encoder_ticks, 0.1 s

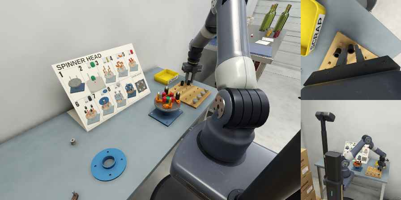R joints 50 52 75 0 52 -10, 395 -397 840, 0 0 -100, -64 -77 0, 26. Torso joints 492. Base. Camera 43 424 1314, 51 -62 -60, -76 -65 3
2615,2644,2906,2048,2639,1935,26,492,0,0,2048

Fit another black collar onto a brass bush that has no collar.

2617,2646,2901,2051,2646,1931,1,492,0,0,2048
